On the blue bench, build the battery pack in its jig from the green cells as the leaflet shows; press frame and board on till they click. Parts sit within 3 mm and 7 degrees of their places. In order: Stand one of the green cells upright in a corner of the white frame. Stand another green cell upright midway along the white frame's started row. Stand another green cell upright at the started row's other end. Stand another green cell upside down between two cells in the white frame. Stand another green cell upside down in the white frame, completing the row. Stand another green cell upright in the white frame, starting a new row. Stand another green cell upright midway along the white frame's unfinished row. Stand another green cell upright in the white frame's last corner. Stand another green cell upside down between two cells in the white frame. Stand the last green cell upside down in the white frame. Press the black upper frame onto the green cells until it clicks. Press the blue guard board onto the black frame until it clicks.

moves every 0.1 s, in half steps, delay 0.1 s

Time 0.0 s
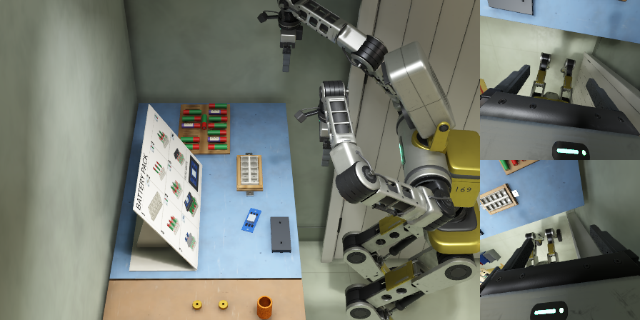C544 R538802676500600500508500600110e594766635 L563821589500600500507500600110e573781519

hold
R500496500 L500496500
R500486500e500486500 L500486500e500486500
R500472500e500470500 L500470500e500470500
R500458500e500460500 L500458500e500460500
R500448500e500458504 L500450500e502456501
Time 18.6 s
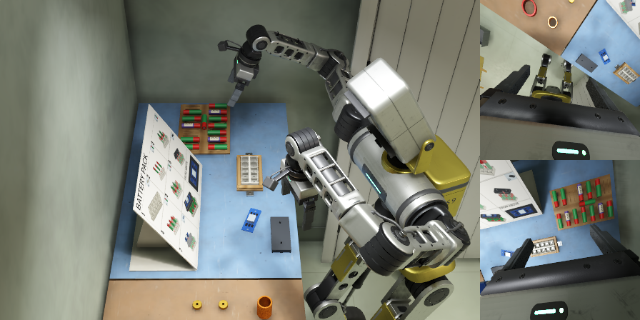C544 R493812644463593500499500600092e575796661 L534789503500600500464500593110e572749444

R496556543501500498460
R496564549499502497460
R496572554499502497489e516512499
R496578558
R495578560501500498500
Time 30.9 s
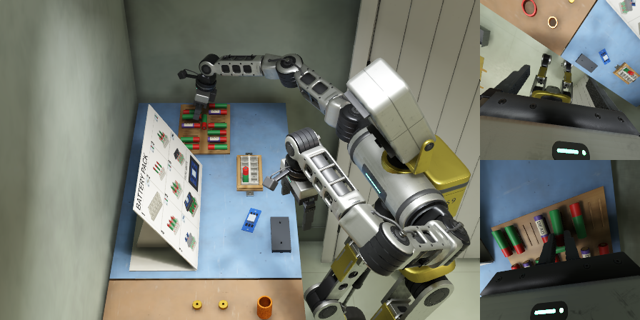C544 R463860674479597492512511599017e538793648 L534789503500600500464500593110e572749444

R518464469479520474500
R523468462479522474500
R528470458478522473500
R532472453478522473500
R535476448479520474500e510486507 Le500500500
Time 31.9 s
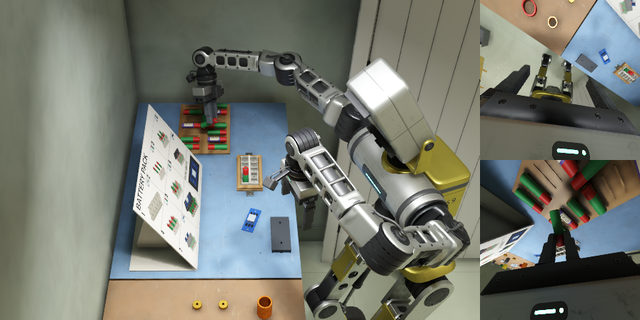C544 R480847648515588455559529576017e540790649 L534789503500600500464500593110e572749444

R545494437478522473500
R545496437478522473500
R544496439479522476500
R543498441479522476500
R540502442478522473500
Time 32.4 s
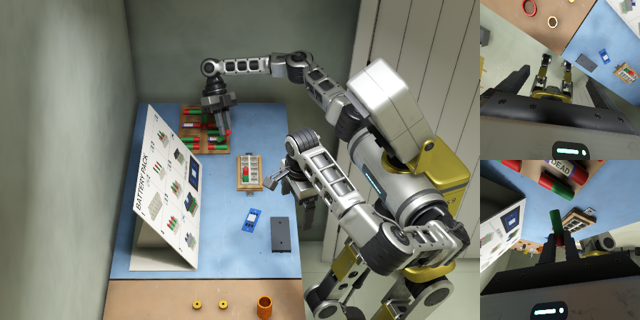C544 R492846631523572435579526556017e550793654 L534789503500600500464500593110e572749444

R538504445478522473500
R537506449479522474500
R534508454479522474500
R529508459479522476500
R525510463479522476500e521510504
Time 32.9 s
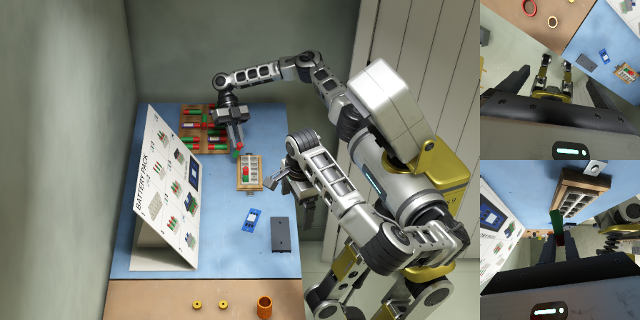C544 R502848616522549416594512532017e557794657 L534789503500600500464500593110e572749444

R522510469479520476500e513510504
R516512477480518477500e506506501
R512514486486516479500
R505508494492510489500
hold
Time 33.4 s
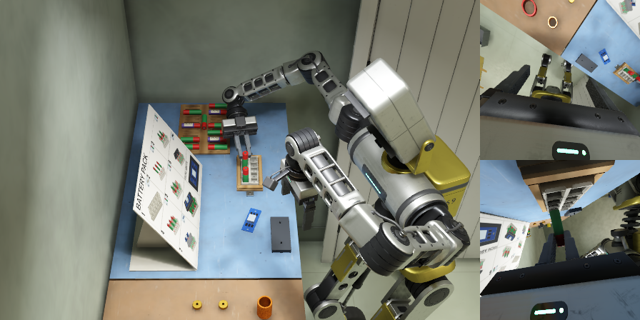C544 R506850612517534408598500518017e559796657 L534789503500600500464500593110e572749444

R500500500
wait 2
R498504499
R499508497
R499510497
R500512500e496504496
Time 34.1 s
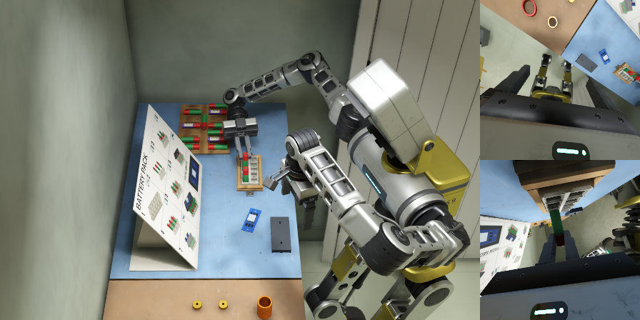C544 R505852611517535408598500518017e558796657 L534789503500600500464500593110e572749444

R500512500e495508497
R500512500e495508497
R501514498e496508498
R501510498e498506499
Re500504500
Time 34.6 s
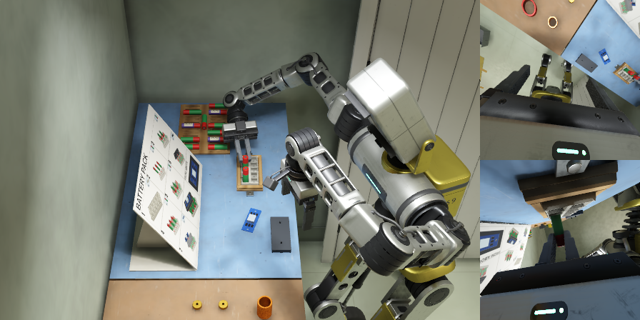C544 R505855611517535408598500518017e557797657 L534789503500600500464500593110e572749444

hold
hold
R500500500500500500510
R500500500500500500506
hold
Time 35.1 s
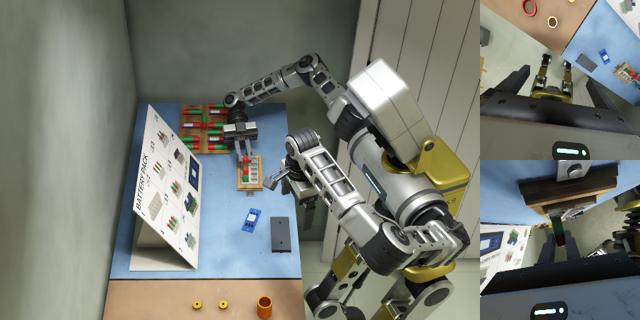C544 R506855611517535408598500518026e557797657 L534789503500600500464500593110e572749444

hold
R500498500
R499492502504500500500
R498484508513500502500
R493480519525500504500
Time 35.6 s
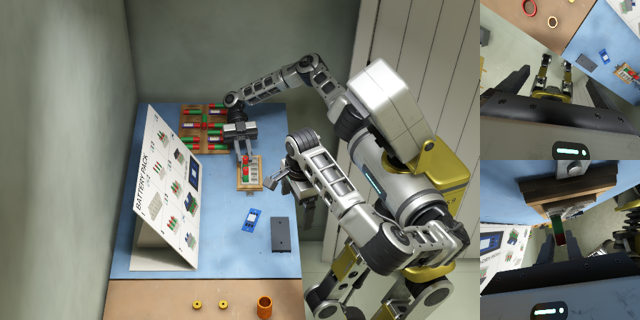C544 R505853612517539409598500518023e560798658 L534789503500600500464500593110e572749444

R488480530536502504500
R481484538539504506500
R478486545539502506504
R472490551538502505500
R467492557538502504500
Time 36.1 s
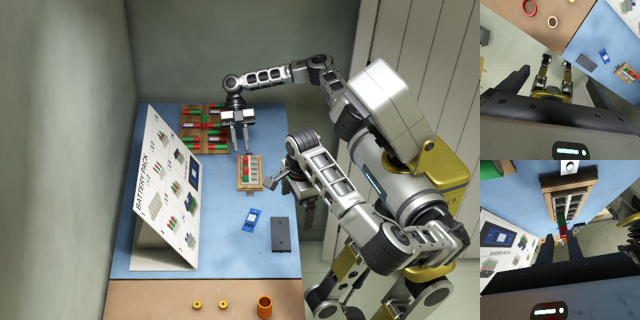C544 R501849621513566426599499516027e564798659 L534789503500600500464500593110e572749444

R465496561540502504500
R462498564539502506500
R460502567539502506500
R459504569538502504500
R459506569538502504500
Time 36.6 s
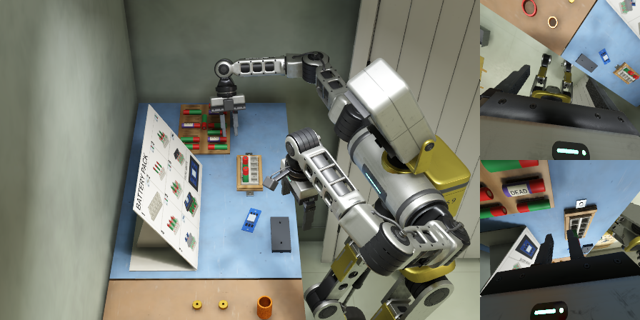C544 R491849639508588454599498513027e557795657 L534789503500600500464500593110e572749444

R456508570539502506500
R456510570541502507500
R460510567539502506500
R462512564539502506500
R463514560539500506500
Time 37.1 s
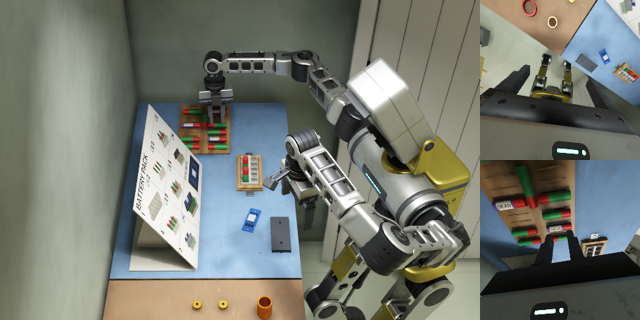C544 R480851657503599488599498511027e549792654 L534789503500600500464500593110e572749444

R463516556539500506500
R468516551539502506500
R474516543539502506500
R478514536538502505500
R482516527527502504500
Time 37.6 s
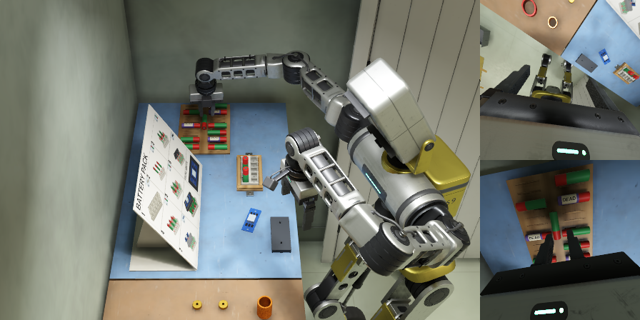C544 R472855671498597524600500509027e543792651 L534789503500600500464500593110e572749444

R487514518514500503500
R496508509506500501500
R499502502
hold
hold
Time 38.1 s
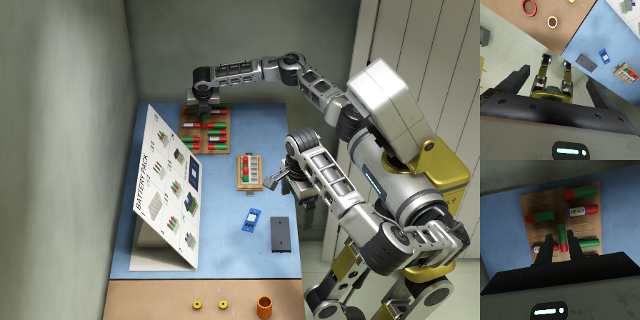C544 R469857674497594534600500509027e542792650 L534789503500600500464500593110e572749444

R502520501500508500500
R504538502500514500500
R502540501500512500500
R502530501
R501518498
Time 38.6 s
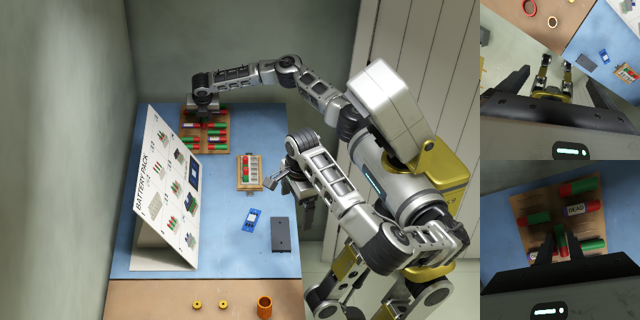C544 R470865675500594535600500501027e539793648 L534789503500600500464500593110e572749444

R500508500
hold
R500500500
R500500500500500500486
hold
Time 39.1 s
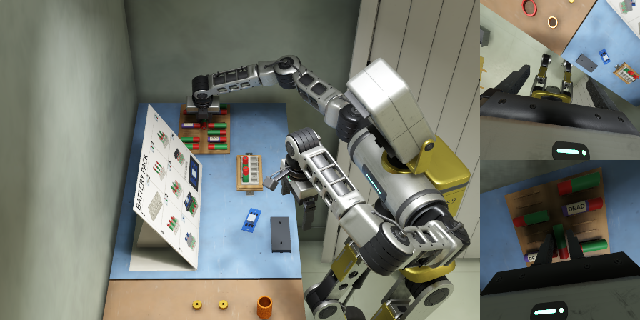C544 R470866674500594535600500501017e539793648 L534789503500600500464500593110e572749444

hold
hold
R500498500497500501500
R501490498487500500500
R503482495475500501500
R508474488466500501500
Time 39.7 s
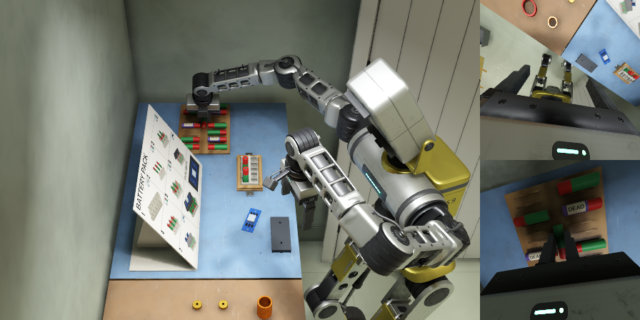C544 R470864674499597525600501501017e539793648 L534789503500600500464500593110e572749444

R516470481462502501500
R523468471460502500500
R528468462460502500500
R531470455460502500500
R535474448462502501500
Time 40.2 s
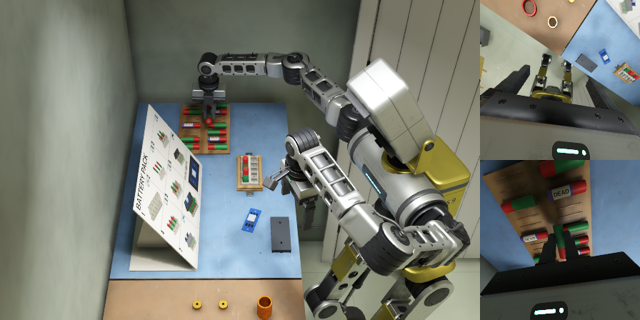C544 R476856666498599489600502499017e546792652 L534789503500600500464500593110e572749444

R539480444462502501500
R543484441459502502500
R544488439459502502500
R545490437460502500500
R544496435460502500500e544514511
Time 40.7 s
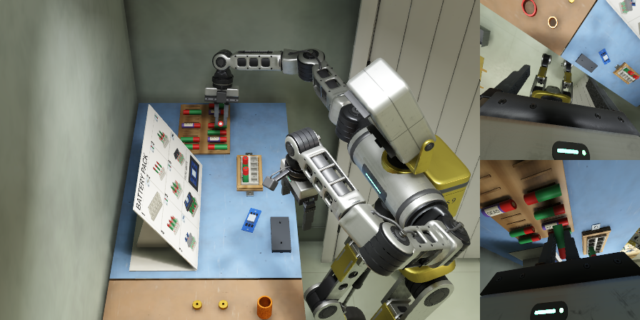C544 R487851650496589454600503496017e559793658 L534789503500600500464500593110e572749444

R544500435460502500500
R542504438460502500500
R542506443460502500500
R538508445460500500500
R537510449462502501500
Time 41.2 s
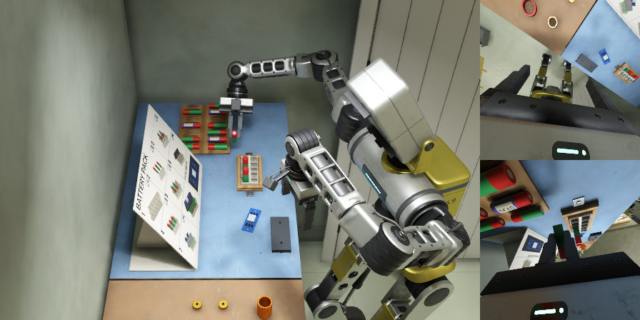C544 R499852633495566425600501494017e569796660 L534789503500600500464500593110e572749444

R531512455462502501500
R528512462461502503500
R519514471463500502500e490518497
R514514480469500500500e484518496
R507508490482500500500
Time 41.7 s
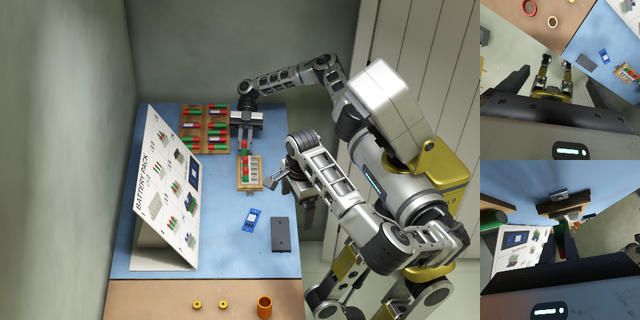C544 R505856624493537407600500493017e570800660 L534789503500600500464500593110e572749444

hold
hold
hold
R500502500
R500506500
R500508500
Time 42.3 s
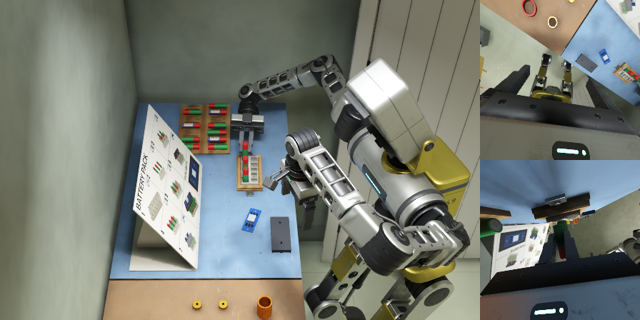C544 R505857624493535406600500493017e569800659 L534789503500600500464500593110e572750444

R500510500
R500512500
R500512500
R499510502
R500512500
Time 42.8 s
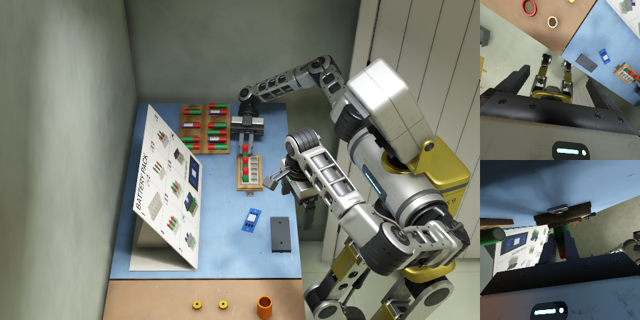C544 R505860624493535406600500492017e567801659 L534789503500600500464500593110e572750444

hold
hold
R500500500
hold
R500500500500500500510
R500500500500500500506
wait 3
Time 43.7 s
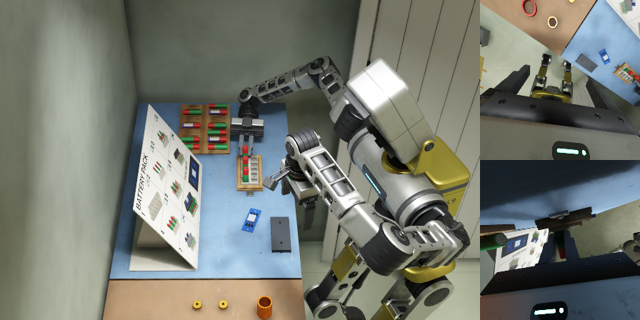C544 R505861624493535407600500493017e567802659 L534789503500600500464500593110e572750444

hold
hold
R499498502504496504500e504506500
R499496506512488513500
R498492517516482517500
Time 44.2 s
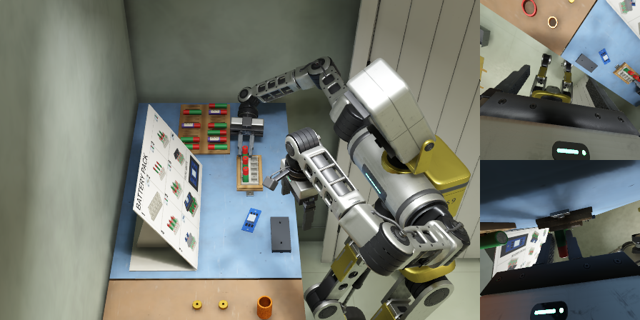C544 R505860624495538408600505496023e568802659 L534789503500600500464500593110e572749444

R498490526521478520500
R495488529523478521500
R493486528523476521504
R491486527522476522500
R490486524522476522500
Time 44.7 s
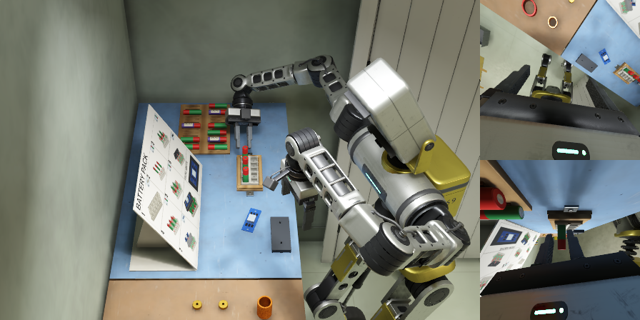C544 R504857631504556418595522520027e566800659 L534789503500600500464500593110e572749444

R491488522523476521500
R490488520523476521500
R489488517522478522500
R488490514522478522500
R487492513523476521500
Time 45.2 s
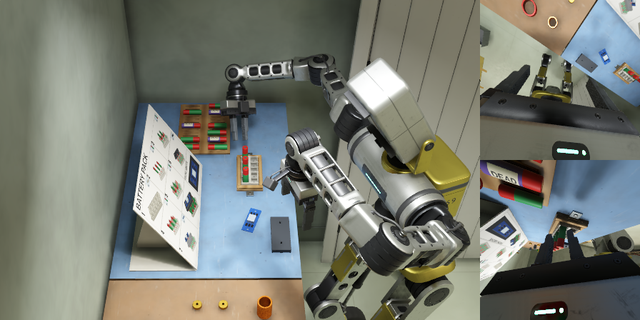C544 R501854637507574433582533546027e566799659 L534789503500600500464500593110e572749444

R486494511523476521500
R487494509522476522500
R489496508522478522500
R487498507524478523500
R488500505525476521500e506508501
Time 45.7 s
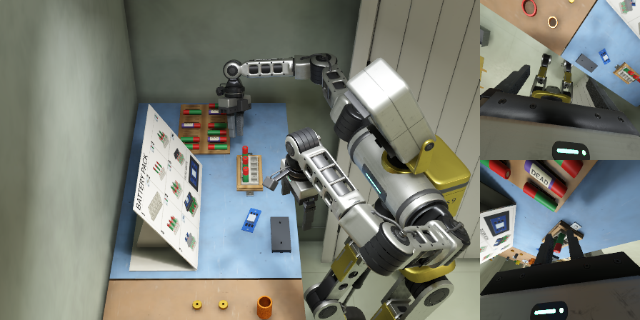C544 R497852639503589455560535572027e567798659 L534789503500600500464500593110e572749444

R487500504523476521500
R487502503522478522500
R489504504522478522500
R489504504523476521500
R488506501523476521500
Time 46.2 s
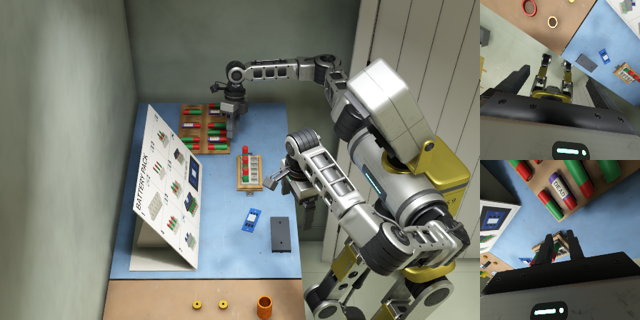C544 R494853640493596473538528588027e570800660 L534789503500600500464500593110e572749444

R489508499522476522500
R491508500522478522500
R493508501522478522500
R494510499523476521500e518512500
R494512499523476521500e524510501
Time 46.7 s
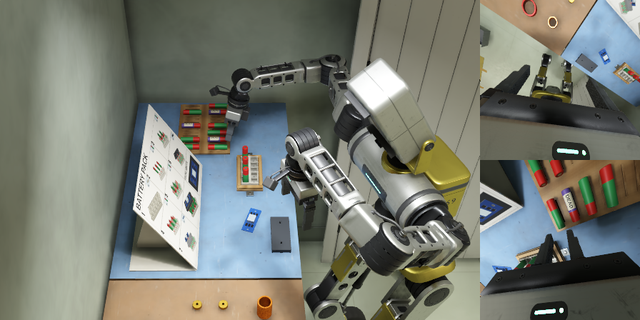C544 R492855640477597491513513598027e575801660 L534789503500600500464500593110e572749444

R494512499521478520500
R498514499518482518500
R498510499512488513500
hold
R500500500
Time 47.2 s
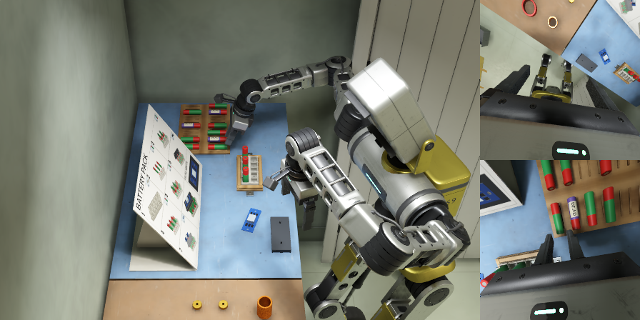C544 R491858640465594500498500600027e579801660 L534789503500600500464500593110e572749444

hold
hold
R500514500
R502534501500498500500
R502540501
R502532501
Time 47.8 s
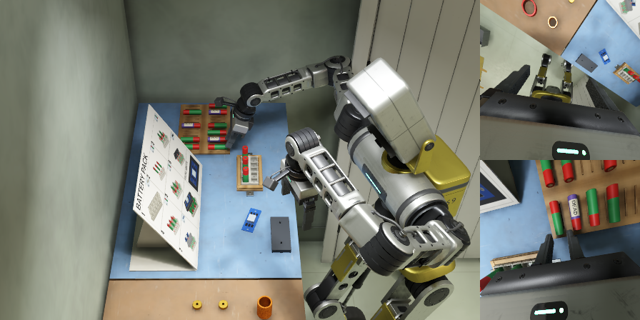C544 R491863640465594499498500600027e579801660 L534789503500600500464500593110e572749444

R500520500
R498510499
hold
R500502500
R500500500500500500486
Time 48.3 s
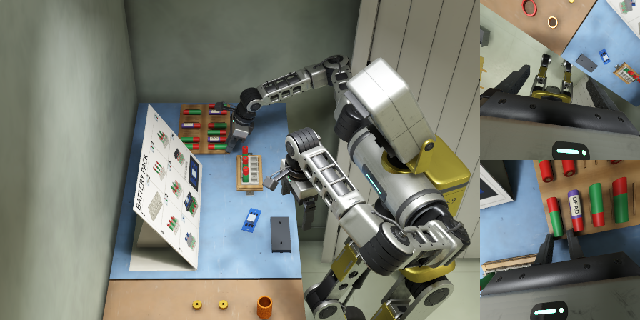C544 R491866640465594499498500600027e578801660 L534789503500600500464500593110e572749444

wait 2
R501500498
hold
R501496498497502496500
R501488498495504493500e494506499
R500480496488510487500
